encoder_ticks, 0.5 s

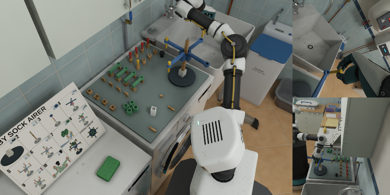R joints -5 120 60 84 -99 75, 292 -755 1141, -22 9 -97, -33 -94 -1, 8, tips 15 35 124, 24 57 125, 6 60 125, -10 43 56, -22 41 51. Torso joints 232. Base. Camera 135 334 1901, 25 -56 -79, -92 -40 0
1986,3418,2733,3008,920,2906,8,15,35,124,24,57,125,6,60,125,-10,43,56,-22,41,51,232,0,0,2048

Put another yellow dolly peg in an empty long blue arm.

2000,3406,2745,3004,925,2918,0,16,46,121,23,54,124,5,52,121,-10,43,56,-21,41,51,232,0,0,2048
